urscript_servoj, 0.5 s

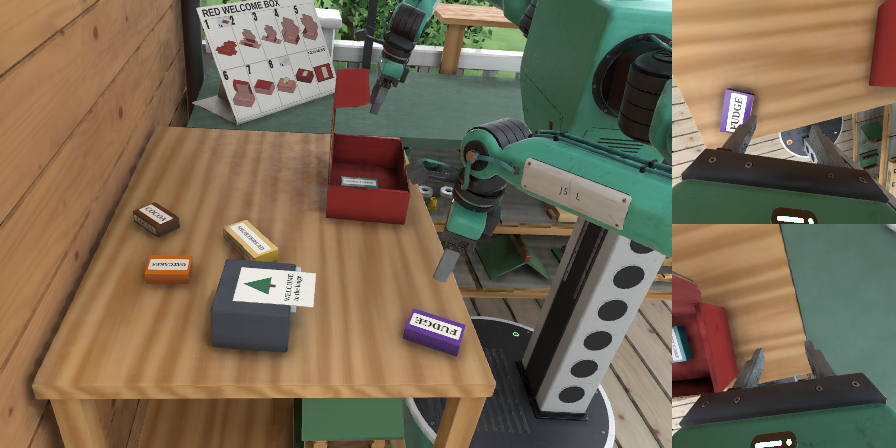R joints 110 69 -123 138 70 -70 73, 432 -291 106, 26 0 -97, 0 -100 0, 60. L joints 82 88 -92 142 83 -72 38, 354 321 105, 10 -19 -98, -29 -94 15, 78. Torso joints 637. Base. Camera 571 1011 605, -5 -83 -55, -100 0 8
servoj([1.9282, 1.1976, -2.1516, 2.4116, 1.2138, -1.2189, 1.2729]) # right
rq_move(117) # right
servoj([1.4242, 1.5308, -1.6102, 2.4817, 1.4472, -1.2520, 0.6635]) # left
rq_move(74) # left
set_torso([0.637])
set_base([0.000, 0.000, 0.0000])

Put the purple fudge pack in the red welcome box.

servoj([1.9263, 1.1945, -2.1521, 2.4084, 1.2135, -1.2179, 1.2734]) # right
servoj([1.4204, 1.9171, -1.6962, 2.4723, 1.3987, -1.0341, 0.1699]) # left
rq_move(60) # left
set_base([0.000, 0.000, -0.0001])
